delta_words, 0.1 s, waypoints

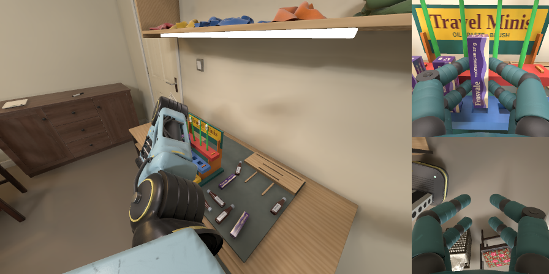R 473 330 -478, 2 100 -1, 58 -2 -81, 24, tips 19 -20 131, 19 20 131, -19 20 131, -19 -20 131. L -96 456 613, 75 1 66, 66 0 -75, 17, tips 19 15 130, 19 -18 130, -19 -17 131, -19 16 130. Base. Head 70 34. Camera 647, 0 56 83, 100 0 0

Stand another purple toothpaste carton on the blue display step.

R right 0 tipaway 0 open 1i500500500m500500500r500498500 L right 1 down 5 tipaway 0 close 14t500478489i500535480m500534479r500467481 B500500499 E497500
